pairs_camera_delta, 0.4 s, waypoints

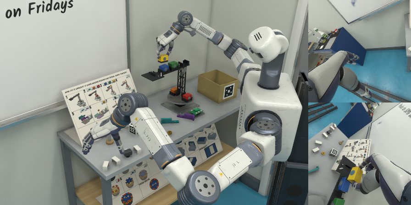R 47 -249 1820, -17 74 65, -83 26 -50, 27, tips 15 18 124, 15 74 125, 6 45 62, -10 43 56, -22 42 51. L -166 159 1171, -1 87 48, 99 9 -14, 96, tips 15 12 123, 21 -106 124, 4 -106 125, -13 -107 122, -28 -104 102. Base. Camera 1039, 1 -87 -48

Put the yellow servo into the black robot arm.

R: position x=+102 y=-34 z=+109 rotation rx=-1.3 ry=-4.3 rz=-4.3 grip=-15 thumb thumb_x=+1 thumb_y=+12 thumb_z=-2 index index_x=+1 index_y=-11 index_z=-2 middle middle_x=+0 middle_y=-1 middle_z=+1 ring ring_x=+0 ring_y=+0 ring_z=+0 little little_x=+0 little_y=+0 little_z=+0 | L: position x=+0 y=+0 z=+0 | base forward=+0 left=+0 turn_left=+0.0
